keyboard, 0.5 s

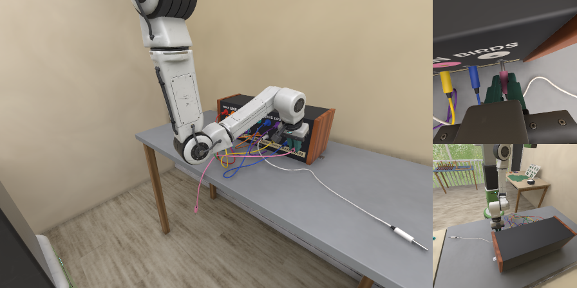R 299 370 696, 31 90 31, 71 0 -70, 13. Base. Camera 1289, -2 45 90, 100 3 0

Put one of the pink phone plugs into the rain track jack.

> d19 r1 w19 x12
